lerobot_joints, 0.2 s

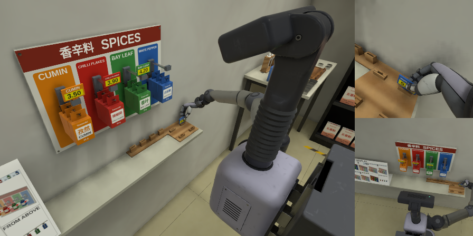R joints 88 64 67 58 -32 -40 -26, 579 -374 832, 0 47 -88, 100 0 0, 1, tips 13 33 105, 18 47 105, 3 46 105, -10 45 103. Torso joints 729. Base. Camera -29 380 1522, 53 -61 -58, -73 -68 4
{"j1.pos": 87.6, "j2.pos": 64.3, "j3.pos": 67.3, "j4.pos": 58.3, "j5.pos": -32.5, "j6.pos": -40.4, "j7.pos": -26.5, "grip.pos": 1, "thumb_x.pos": 12.9, "thumb_y.pos": 33.2, "thumb_z.pos": 104.9, "index_x.pos": 17.6, "index_y.pos": 46.6, "index_z.pos": 105.2, "middle_x.pos": 3.5, "middle_y.pos": 46.4, "middle_z.pos": 105.2, "ring_x.pos": -10.4, "ring_y.pos": 44.9, "ring_z.pos": 102.8, "t1.pos": 728.8, "forward.pos": 0.0, "left.pos": 0.0, "turn_left.pos": 0.0}

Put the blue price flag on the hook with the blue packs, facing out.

{"j1.pos": 89.1, "j2.pos": 64.9, "j3.pos": 66.8, "j4.pos": 59.3, "j5.pos": -33.5, "j6.pos": -40.7, "j7.pos": -25.2, "grip.pos": 1, "thumb_x.pos": 12.9, "thumb_y.pos": 40.1, "thumb_z.pos": 102.7, "index_x.pos": 17.4, "index_y.pos": 44.4, "index_z.pos": 104.5, "middle_x.pos": 3.6, "middle_y.pos": 45.2, "middle_z.pos": 104.7, "ring_x.pos": -9.9, "ring_y.pos": 42.8, "ring_z.pos": 101.7, "t1.pos": 728.8, "forward.pos": -0.1, "left.pos": 0.2, "turn_left.pos": 0.0}
